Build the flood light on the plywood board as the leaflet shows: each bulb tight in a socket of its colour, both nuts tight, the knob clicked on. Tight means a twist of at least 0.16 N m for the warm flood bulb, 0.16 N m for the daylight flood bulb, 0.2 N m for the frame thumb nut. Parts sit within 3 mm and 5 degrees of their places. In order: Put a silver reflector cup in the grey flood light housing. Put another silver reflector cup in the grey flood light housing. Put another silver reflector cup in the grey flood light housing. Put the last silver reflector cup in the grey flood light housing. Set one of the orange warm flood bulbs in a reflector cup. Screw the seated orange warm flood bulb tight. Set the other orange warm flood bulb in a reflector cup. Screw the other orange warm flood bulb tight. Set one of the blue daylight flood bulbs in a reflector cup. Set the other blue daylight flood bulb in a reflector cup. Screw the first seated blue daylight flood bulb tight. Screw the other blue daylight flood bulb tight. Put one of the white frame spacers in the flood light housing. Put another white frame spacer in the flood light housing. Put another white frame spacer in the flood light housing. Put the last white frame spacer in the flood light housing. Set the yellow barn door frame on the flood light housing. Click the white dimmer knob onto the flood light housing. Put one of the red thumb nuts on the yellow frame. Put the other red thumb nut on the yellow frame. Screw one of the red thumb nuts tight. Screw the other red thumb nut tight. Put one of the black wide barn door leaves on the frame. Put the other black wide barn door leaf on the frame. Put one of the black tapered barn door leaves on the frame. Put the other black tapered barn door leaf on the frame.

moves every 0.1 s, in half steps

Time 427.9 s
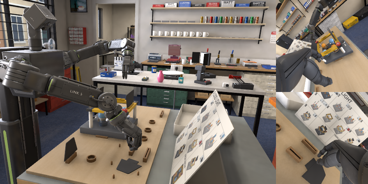C515 R497600426500600500598500482003t513530606i520555607m504535597r492535551l482534546e402534423 L484556554500600500500500600060t513497604i520425605m505424605r492466556l482467550e439520634

Rt499466500i495530498m502500468l500500502
Rt501473497i496522496m500506478r500500502
Rt501482496i497512496
Ri497505498r500500502l500500501
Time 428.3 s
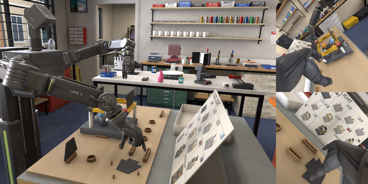C515 R497600426500600500598500482055t513494605i515586605m505536563r492535553l482534548e402534423 L484556554500600500500500600060t513497604i520425605m505424605r492466556l482467550e439520634

Ri498503499l500500501
R497498500500502500500t500505501i499497501r500499502l501499502
R497498500500510500500t500510499i500491497
R499496501500522500500t500514494i500488494
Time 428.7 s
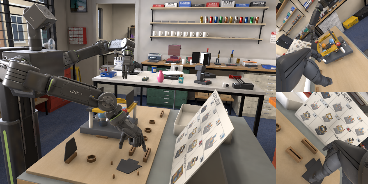C515 R497600426500600500598500480053t513495604i513583606m505537562r492534555l482533550e403534423 L484556554500600500500500600060t513497604i520425605m505424605r492466556l482467550e439520634

R497494503500534500500t500513488i500489488
R499494504500544500500t500509494i499496497
R499498504499546499500t500505499i500495500m500500498r500500498l500500498
R499506501499540499500t500501497i500498496m501500500r500499500l500500501
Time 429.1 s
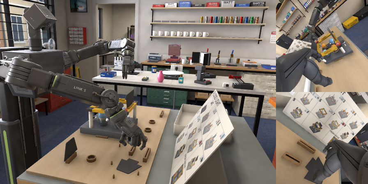C515 R497600426500600500593500462035t513508595i512573598m505537562r492534555l482533550e404532425 L484556554500600500500500600060t513497604i520425605m505424605r492466556l482467550e439520634

R499516501499526499500t500501498i501497498r500500499l499500500e520502516
R497522500500514500500t500504497i501497498m500500498r500500498l500500499e516508512
R497518500t500498500i500502500m500500501r500500501l501500500e513506509
R497512500t500500501i500499499m499500500r500500501l501500500
